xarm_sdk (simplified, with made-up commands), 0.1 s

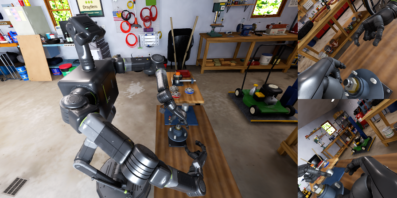R 527 -135 120, -34 92 -17, 94 35 0, 55, tips 15 12 125, 23 82 126, 7 82 125, -10 40 66, -21 40 59. L 469 -1 134, 0 0 -100, -95 32 0, 71, tips 15 12 123, 15 -105 124, 6 -44 74, -10 -40 65, -21 -39 60. Base. Camera 349 -615 776, -8 81 -57, 100 7 -4
right.set_servo_cartesian([527.3, -135.4, 120.4, -179.9, -80.3, 110.2])
right.set_gripper_position(489)
right.move_thumb(14.8, 11.8, 124.6)
right.move_index(23.2, 81.8, 125.7)
right.move_middle(6.8, 82.3, 125.3)
right.move_ring(-9.8, 39.9, 65.8)
right.move_little(-21.1, 39.6, 59.3)
left.set_servo_cartesian([469.3, -0.8, 134.3, -179.8, 0.0, -108.7])
left.set_gripper_position(631)
left.move_thumb(15.2, 12.0, 122.8)
left.move_index(15.2, -104.8, 124.0)
left.move_middle(5.9, -43.8, 74.2)
left.move_ring(-9.7, -40.4, 65.5)
left.move_little(-21.5, -39.2, 59.8)
base.move(0.0, 0.0, 0.0)

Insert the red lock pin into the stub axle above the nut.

right.set_servo_cartesian([527.4, -135.2, 120.5, -179.9, -80.3, 110.2])
right.set_gripper_position(488)
right.move_thumb(14.8, 11.6, 124.6)
right.move_index(23.2, 82.0, 125.7)
right.move_middle(6.8, 82.5, 125.2)
right.move_ring(-9.9, 39.8, 65.7)
right.move_little(-20.9, 39.6, 59.4)
left.set_servo_cartesian([469.7, -0.9, 136.2, -179.8, -0.1, -108.6])
left.set_gripper_position(586)
left.move_thumb(15.2, 6.0, 124.8)
left.move_index(15.2, -102.8, 125.0)
left.move_middle(5.7, -43.9, 73.8)
left.move_ring(-9.7, -40.2, 65.0)
left.move_little(-21.3, -39.1, 59.9)
